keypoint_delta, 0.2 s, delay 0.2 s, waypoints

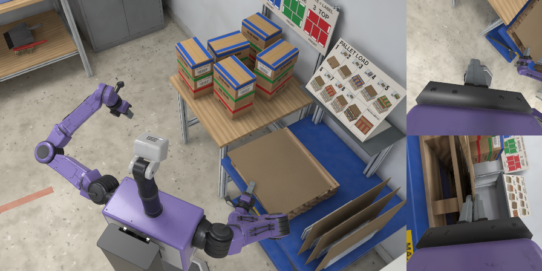R 225 1696 947, 41 -1 91, 0 -100 -1, 7. L -357 1316 1103, 31 92 22, 86 -18 -48, 0. Base. Camera 1705, -1 80 60, 100 2 0

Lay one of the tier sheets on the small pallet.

R499525500501518501501484501 L500501500504498499497499503 B500500501
